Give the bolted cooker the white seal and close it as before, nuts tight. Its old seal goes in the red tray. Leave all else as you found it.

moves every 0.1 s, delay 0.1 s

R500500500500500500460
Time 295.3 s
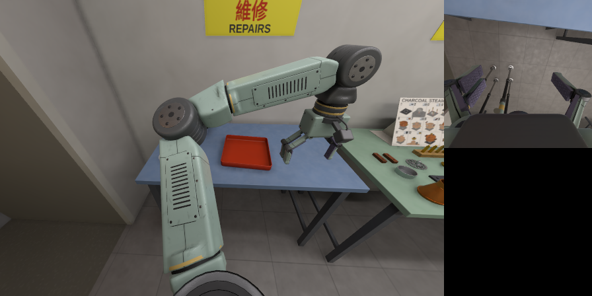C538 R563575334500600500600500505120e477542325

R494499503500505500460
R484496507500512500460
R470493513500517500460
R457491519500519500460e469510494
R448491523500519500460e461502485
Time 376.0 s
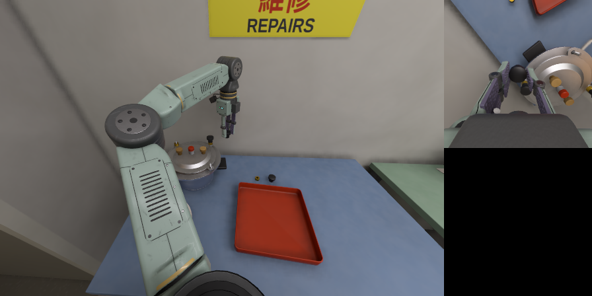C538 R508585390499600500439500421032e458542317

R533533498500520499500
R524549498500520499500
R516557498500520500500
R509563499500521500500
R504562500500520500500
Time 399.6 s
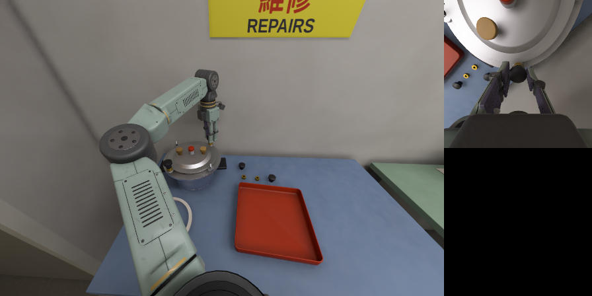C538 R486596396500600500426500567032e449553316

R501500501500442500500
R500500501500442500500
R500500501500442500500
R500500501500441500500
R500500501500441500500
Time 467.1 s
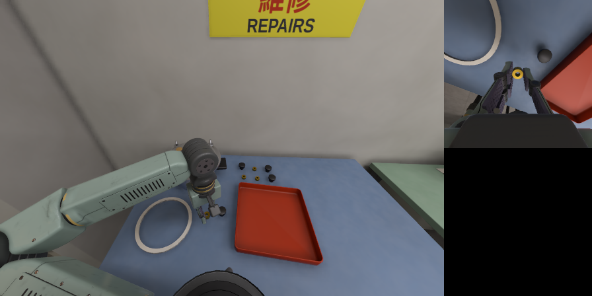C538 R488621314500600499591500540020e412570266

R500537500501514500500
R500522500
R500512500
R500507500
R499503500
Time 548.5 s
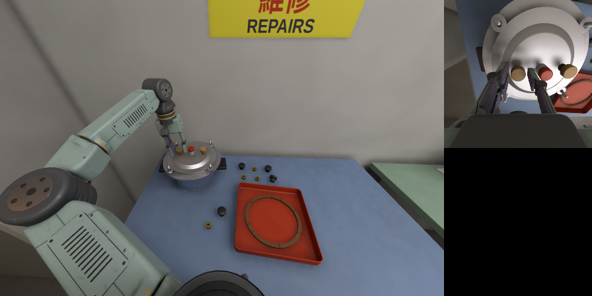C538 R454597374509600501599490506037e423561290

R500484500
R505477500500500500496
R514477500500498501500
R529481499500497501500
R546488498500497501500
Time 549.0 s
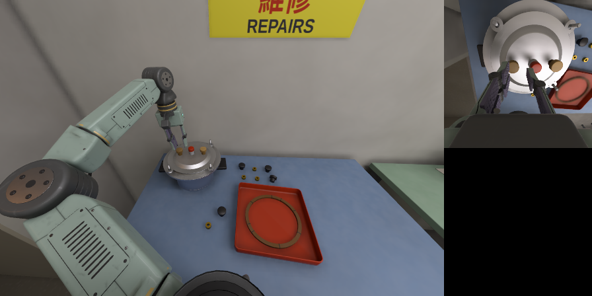C538 R458588374509600501599491508033e425557291

R559494497499496501500
R565498497499496501500
R568499497499496501500e522488521
R569500496500496501500
R569500496500496501500
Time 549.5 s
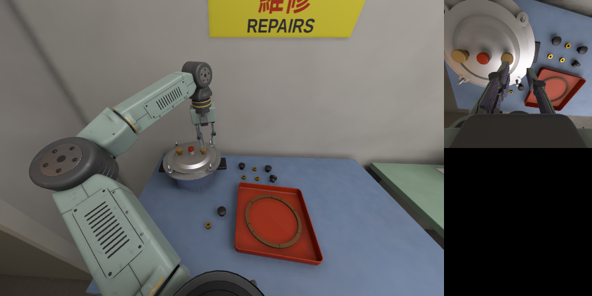C538 R489586372506600501599494515033e433551300

R568500497500496501500
R566500497499497501500
R567499497500497500500
R560504497500496500500
R552511497500496500500
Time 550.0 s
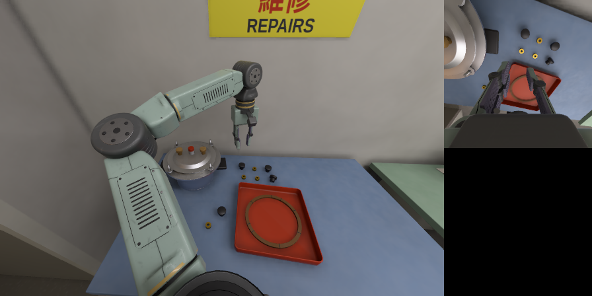C538 R524586371504600501598496521033e451546314

R541525498500496501500
R531542499500496501500e516511514
R522557499500496501500e509518512
R513564499500496501500
R506563500500496501500
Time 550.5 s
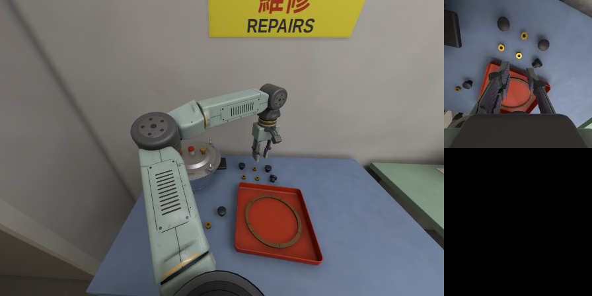C538 R542605370501600500596499528033e463549323

R502556500500496500500
R500544500500497500500
R499529500500497500500
R500516500
R500510500
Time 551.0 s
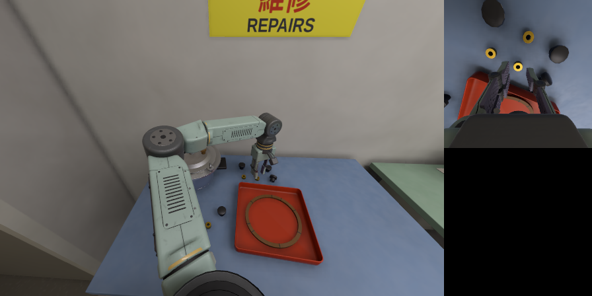C538 R542628370500600500594500534033e463560326

R500505500
hold
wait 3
R500507500500500501500
R500514500
R500515500
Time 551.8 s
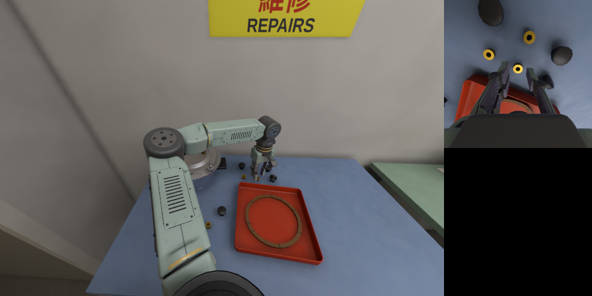C538 R543630370501600500594500534033e463562327

R500509500
R500504500
hold
hold
R499500500500500500481
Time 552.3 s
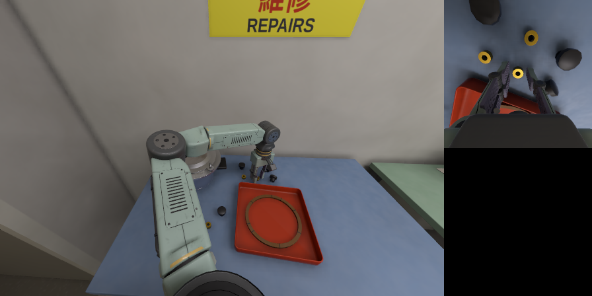C538 R543635370500600500594500534033e463564327

hold
R500500500
hold
hold
hold
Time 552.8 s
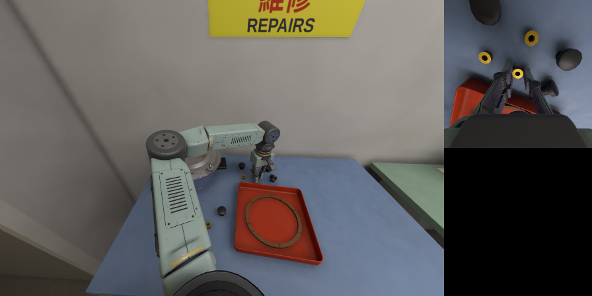C538 R542635370500600500594500534020e463564327

R500500500500500500493
R500500500500500500504
hold
hold
hold
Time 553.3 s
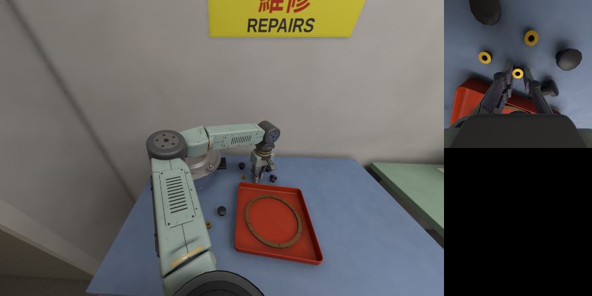C538 R542635370500600500594500534019e463564327

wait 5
R499490500
R499476500
R500459500500497500500
R500448500500495500500
R499439500500493500500
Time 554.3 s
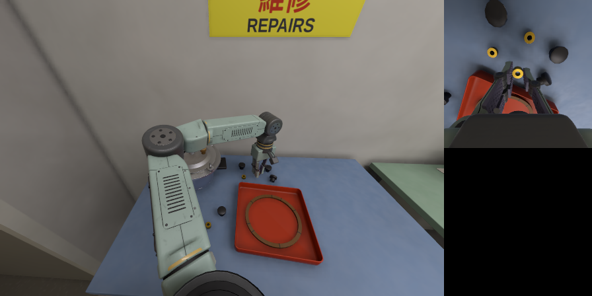C538 R542623370500600500593500537019e463559326

R495434499500492500500
R488435497500491500500
R480441495500490500500e490482488
R470457492500490500500e481492487
R461472491499491500500
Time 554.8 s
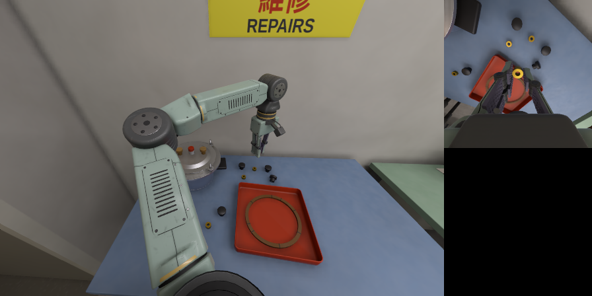C538 R536592368500600501586499551019e462546321

R450488488499491500500
R442496486499491501500
R436501484500490501500
R435501484499491500500
R440504485499491500500
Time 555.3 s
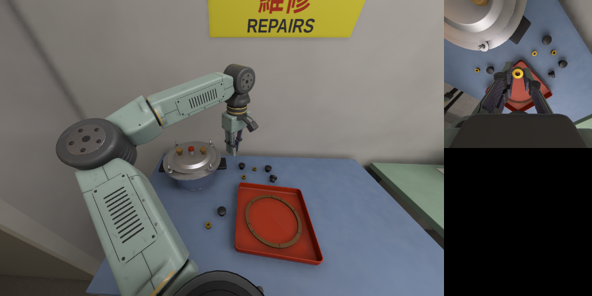C538 R508587361500600501576499564019e443545306

R448507487499491500500
R465510492500491501500
R481511496500493501500
R492510498500496501500
R497508499
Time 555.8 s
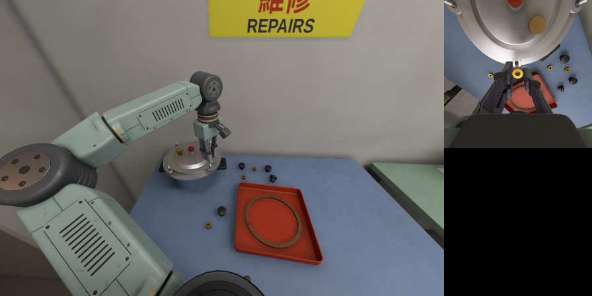C538 R489591356500600500567500575019e428549292

R499505500
hold
hold
hold
R501506500
R501511500
